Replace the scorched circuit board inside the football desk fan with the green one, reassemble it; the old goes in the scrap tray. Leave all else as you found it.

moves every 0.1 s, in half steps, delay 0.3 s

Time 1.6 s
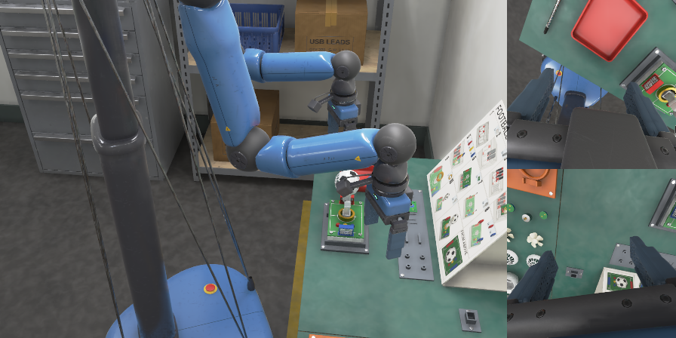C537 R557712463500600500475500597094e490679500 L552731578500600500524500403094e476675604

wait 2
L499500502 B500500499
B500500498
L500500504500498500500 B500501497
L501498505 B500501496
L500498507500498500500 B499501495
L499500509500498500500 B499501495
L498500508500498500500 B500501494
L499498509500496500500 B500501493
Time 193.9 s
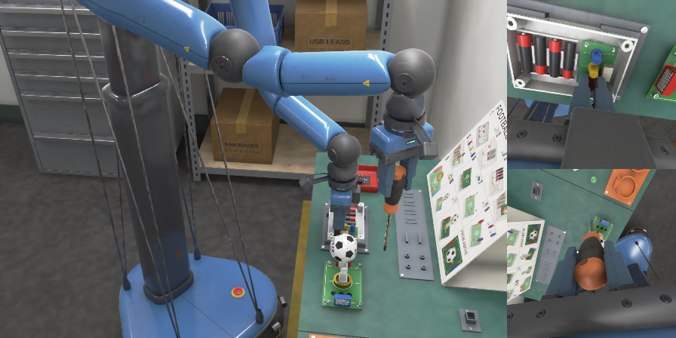C537 R556671452500600499408500460033e485620490 L545756521500600500483500401010e501678585

L499502502500500500511
hold
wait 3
L500498500
L500486500
L500464500
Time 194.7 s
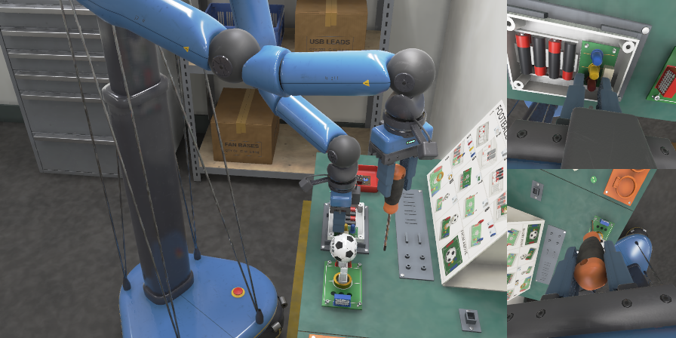C537 R556670452500600499408500460033e485620490 L545756521500600500483500401021e501678585

L498438499
L499418495
L498414480500500500511
L496420457
L494428440502500501522
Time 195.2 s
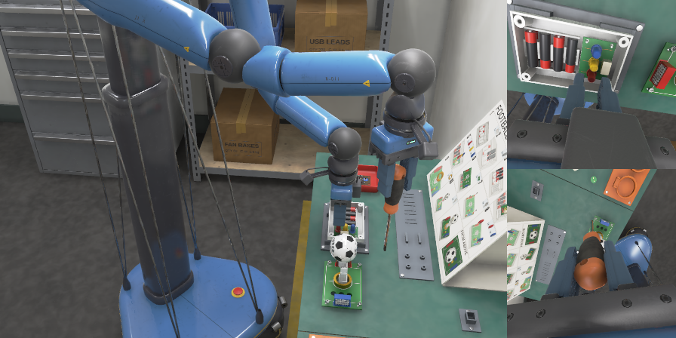C537 R556671452500600499408500460033e485620490 L545749521500600500483500401021e500678586

L493436430
L494448421500500500530
L491460415
L489472411500500500521
L488486408
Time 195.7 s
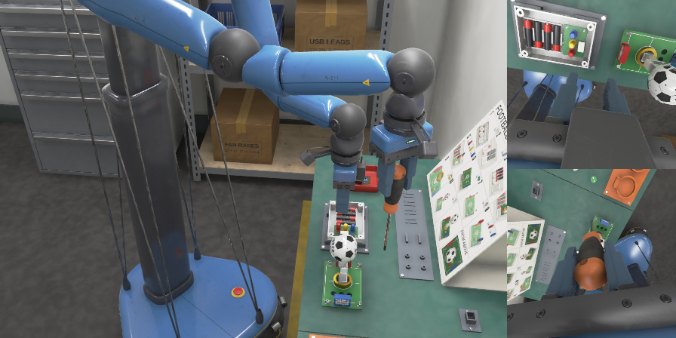C537 R556670452500600499408500460033e485620490 L544727508500600500483500401043e503675577

L490502421500500500511
L493518446
L496520472
L499510490
hold
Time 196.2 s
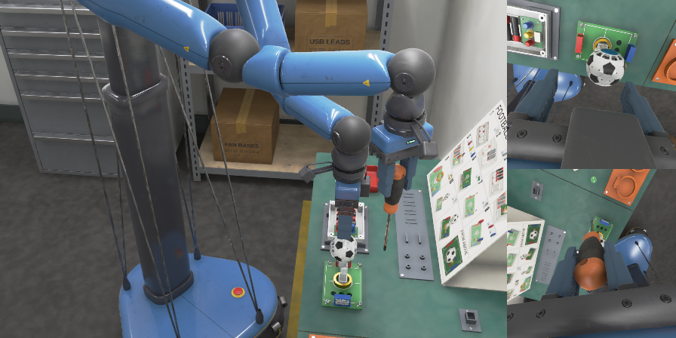C537 R556670452500600499408500460033e485620490 L541722484500600501483501401084e508664557

hold
hold
hold
L499528497
L499554497
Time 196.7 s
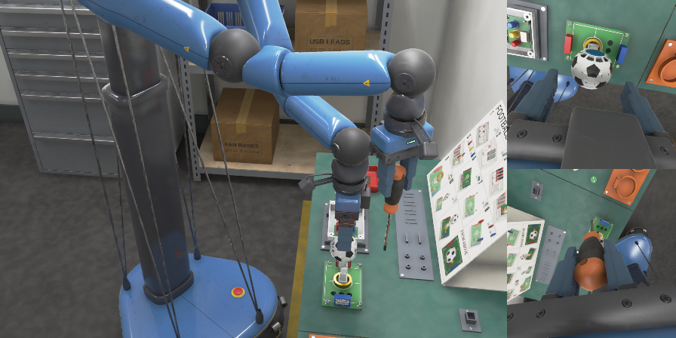C537 R556670452500600499408500460033e485620490 L541724481500600500483500401084e509661554

L500560500497500501500
L500554500
L499534502
L499512502
hold
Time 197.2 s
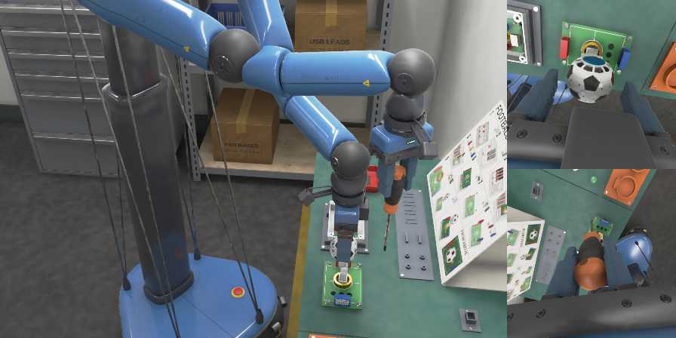C537 R556671452500600499408500460033e485620490 L541734480500600500483500401084e509660553

hold
L500498500500500500473
L500500500
hold
hold
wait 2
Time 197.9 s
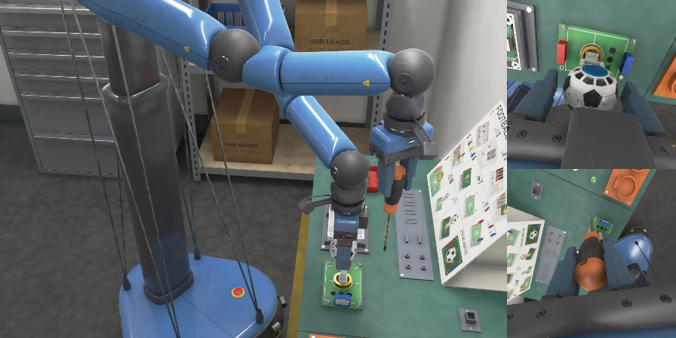C537 R556670452500600499408500460033e485620490 L541739480500600499483499401084e510659552

hold
L498500499500500500495
hold
hold
hold
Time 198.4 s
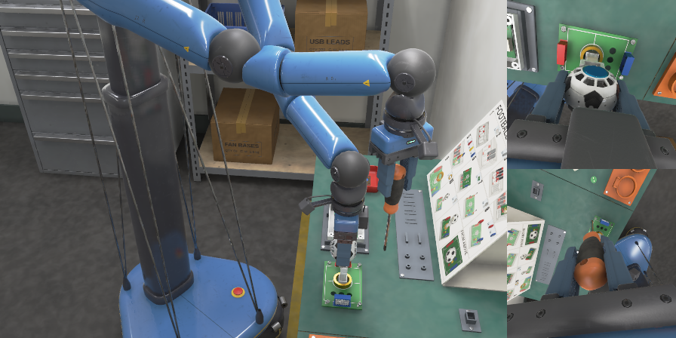C537 R556670452500600499408500460033e485620490 L541739480500600499483499401060e510659552

hold
L499470502
L501444505
L506436532
L511442563
L516466589
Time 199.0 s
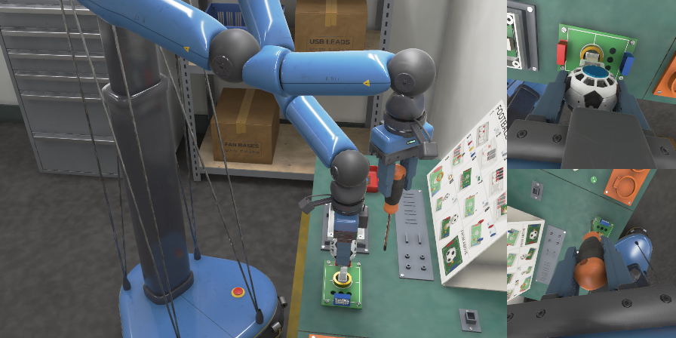C537 R556671452500600499408500460033e485620490 L541736480500600499483499401060e510660552

L520488606
L520498609
L520500609
L521502607
L519504603
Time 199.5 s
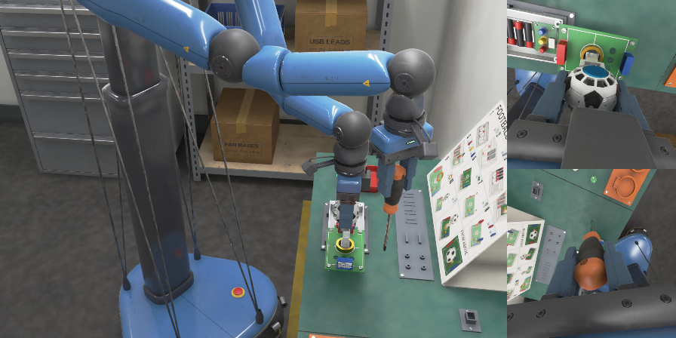C537 R556670452500600499408500460033e485620490 L544725498500600499483499401060e506671569

L514510584
L509518557
L506514529
hold
hold
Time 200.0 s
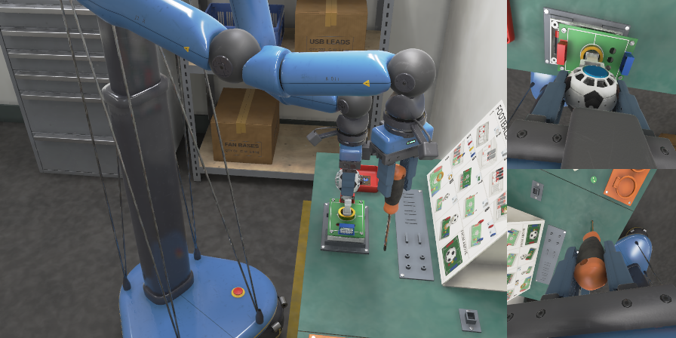C537 R556670452500600499408500460033e485620490 L549726526500600499483499401060e500678589

hold
hold
hold
L499506502
L501514503
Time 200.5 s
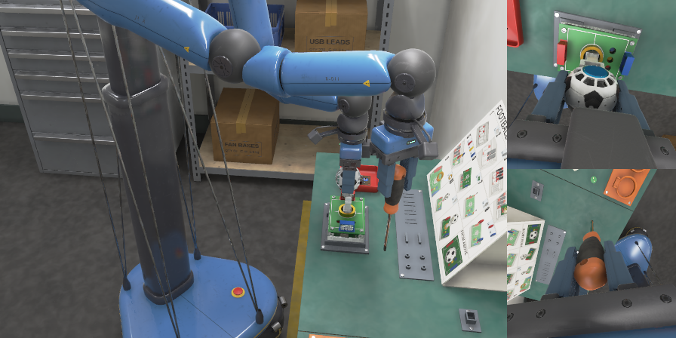C537 R556671452500600499408500460033e485620490 L550728529500600499483499401060e499679591

L501518503
L500514500
hold
L499502502
L499500502
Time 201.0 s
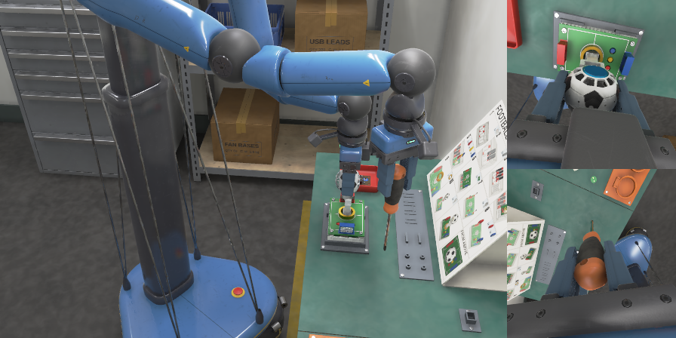C537 R556670452500600499408500460033e485620490 L550730530500600499483499401060e499679591

hold
L500502500500500500524
hold
hold
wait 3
L499494502
